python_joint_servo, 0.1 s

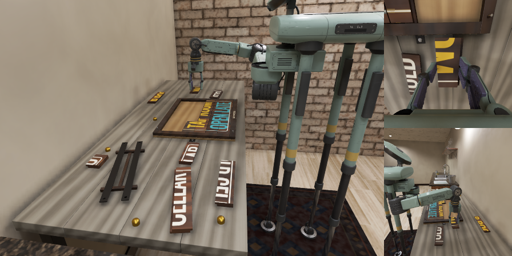R joints 93 104 -77 104 -73 99 -75, 596 -296 75, 1 0 -100, 100 -2 1, 48. Torso joints 588. Base. Camera 334 1127 479, 19 -89 -42, -98 -19 -4
arm.servo_j([1.621, 1.822, -1.339, 1.811, -1.272, 1.722, -1.308])
arm.gripper.move(0.048)
torso.move(0.588)
base.move(0.000, 0.000, 0.000)

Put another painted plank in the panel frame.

arm.servo_j([1.634, 1.837, -1.299, 1.945, -1.218, 1.713, -1.183])
arm.gripper.move(0.038)
